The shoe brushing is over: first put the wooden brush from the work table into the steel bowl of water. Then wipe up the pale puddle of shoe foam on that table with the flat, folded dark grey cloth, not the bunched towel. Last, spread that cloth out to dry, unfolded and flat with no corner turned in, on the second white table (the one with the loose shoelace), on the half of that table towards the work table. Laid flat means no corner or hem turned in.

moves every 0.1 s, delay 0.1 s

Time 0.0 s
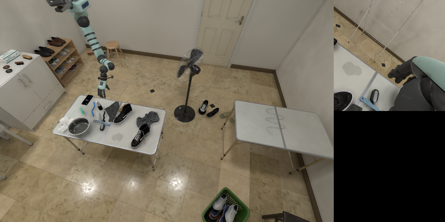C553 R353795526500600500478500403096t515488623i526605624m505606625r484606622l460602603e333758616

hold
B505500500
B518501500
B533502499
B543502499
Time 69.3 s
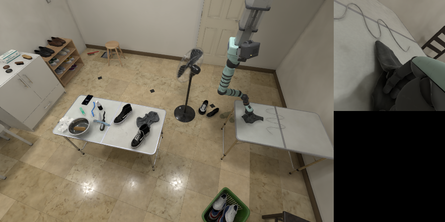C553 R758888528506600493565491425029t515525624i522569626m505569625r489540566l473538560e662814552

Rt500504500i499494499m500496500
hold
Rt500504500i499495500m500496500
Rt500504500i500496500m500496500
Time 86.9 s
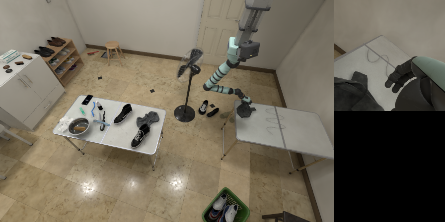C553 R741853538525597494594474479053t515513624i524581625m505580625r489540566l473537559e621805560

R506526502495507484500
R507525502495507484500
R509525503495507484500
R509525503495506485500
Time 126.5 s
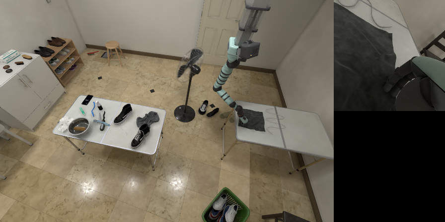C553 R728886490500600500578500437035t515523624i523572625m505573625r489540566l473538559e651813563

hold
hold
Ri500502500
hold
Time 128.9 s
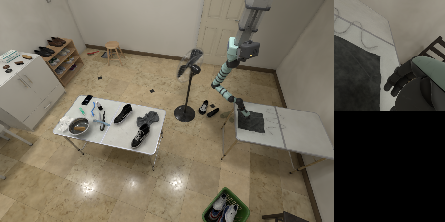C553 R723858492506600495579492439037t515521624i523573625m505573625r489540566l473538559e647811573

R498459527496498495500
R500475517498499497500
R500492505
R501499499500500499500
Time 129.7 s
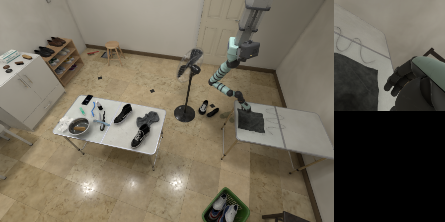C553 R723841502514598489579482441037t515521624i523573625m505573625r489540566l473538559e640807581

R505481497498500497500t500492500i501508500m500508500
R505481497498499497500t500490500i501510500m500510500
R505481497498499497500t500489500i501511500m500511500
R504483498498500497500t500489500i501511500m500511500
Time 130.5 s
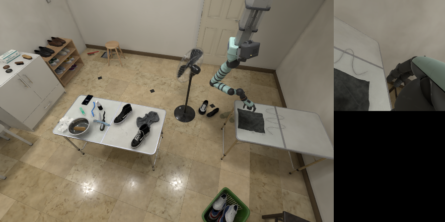C553 R726829500521597485578474443086t515496625i525597625m505597626r489540566l473538559e643808579

Ri501507499
Rt500496499
hold
hold
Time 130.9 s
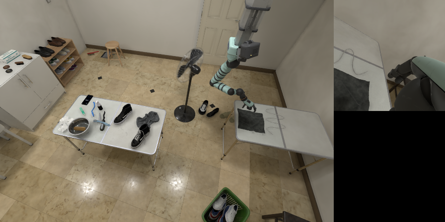C553 R726829500521597485578474443096t515488623i526606624m505606626r489540566l473538559e643808579

hold
hold
hold
hold
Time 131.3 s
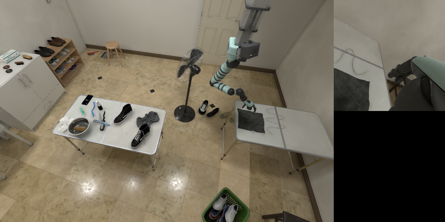C553 R726829500521597485578474443096t515488623i526606624m505606626r489540566l473538559e643808580

hold
hold
hold
hold
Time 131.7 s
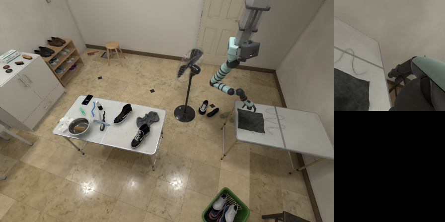C553 R726829500521597485578474443096t515488623i526606624m505606626r489540566l473538559e643808580

hold
hold
hold
hold
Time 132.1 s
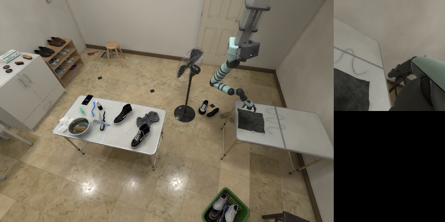C553 R726829500521597485578474443096t515488623i526606624m505606626r489540566l473538559e643808580

done
